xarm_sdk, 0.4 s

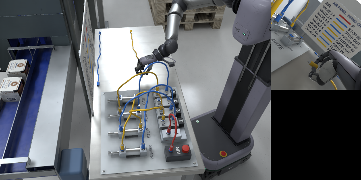R 539 -156 43, 41 6 -91, 89 -22 39, 2, tips 14 28 90, 15 48 92, 6 37 53, -8 36 47. Base. Camera 939 657 893, -29 -62 -73, -91 42 -1
arm.set_servo_cartesian([539.0, -155.8, 43.1, 156.6, -8.4, 79.8])
arm.set_gripper_position(25)
arm.move_thumb(14.5, 27.7, 90.3)
arm.move_index(15.3, 48.0, 91.5)
arm.move_middle(5.5, 37.5, 52.7)
arm.move_ring(-8.3, 36.1, 46.9)
base.move(0.0, 0.0, 0.0)

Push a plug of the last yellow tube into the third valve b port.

arm.set_servo_cartesian([511.6, -132.8, 55.3, 145.4, 7.5, 85.6])
arm.set_gripper_position(6)
arm.move_thumb(15.4, 34.5, 87.5)
arm.move_index(16.5, 41.6, 88.0)
arm.move_middle(5.5, 37.5, 52.6)
arm.move_ring(-8.2, 35.3, 47.6)
